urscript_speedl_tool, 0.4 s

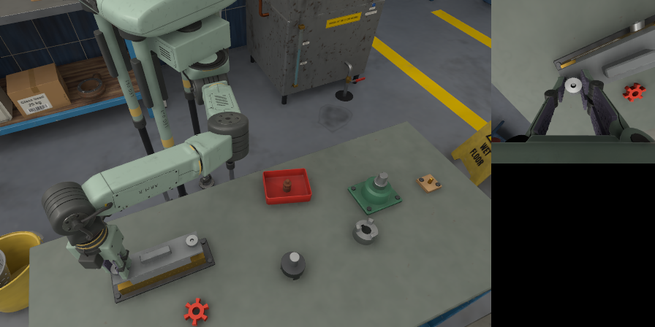R -308 716 303, 0 100 0, 100 0 -2, 26. Base. Camera 1670, -2 77 64, 100 2 0

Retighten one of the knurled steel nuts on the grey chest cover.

speedl(in_tool([0.000, 0.000, -0.001, 0.01, 0.01, 0.23]), a=5)
rq_move(226)
set_base([0.000, 0.000, 0.000])
